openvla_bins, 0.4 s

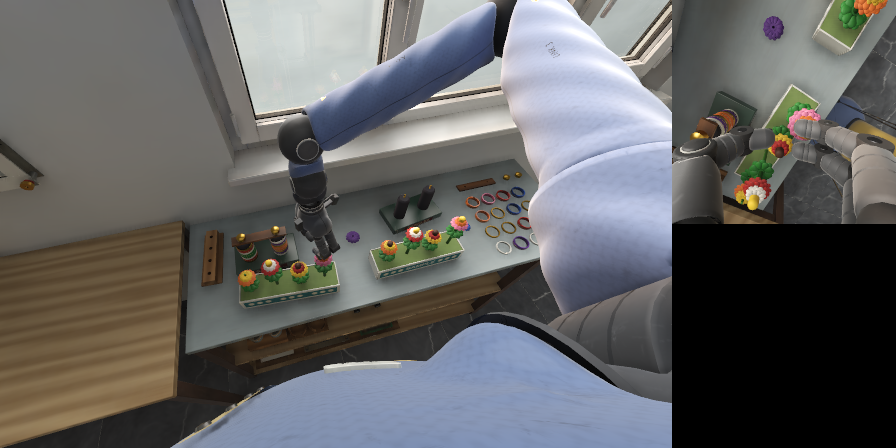R -59 58 806, 0 57 82, 64 63 -43, 20, tips 0 -22 159, 15 20 160, -15 20 160. Base. Head -15 55. Camera 1652, 0 -57 -82

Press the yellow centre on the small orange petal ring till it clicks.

125 131 137 128 128 128 34 128 128 128 128 128 128 128 128 128 128 128 128 128 128
